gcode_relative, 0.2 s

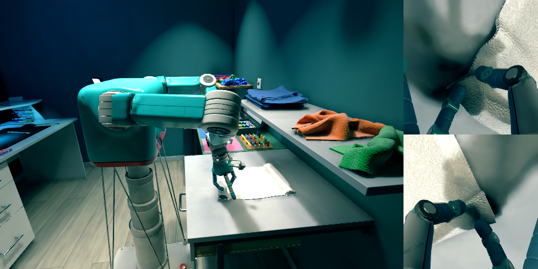R 390 -155 802, 17 0 -99, -97 -18 -17, 18, tips 0 -16 123, 96 0 109, 0 15 123, -97 0 108. L 420 68 775, 26 -8 -96, 95 -18 27, 18, tips 0 15 123, 93 0 111, 0 -16 123, -96 0 108. Base. Camera 267 -899 1298, 4 94 -33, 100 -5 -3

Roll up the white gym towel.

T1 G91 G1 X-0.9 Y-0.9 Z-0.4 A0.0 B0.0 C0.0 S18.3
T2 G91 G1 X-0.1 Y0.7 Z0.1 A0.3 B0.4 C-0.4 S21.0
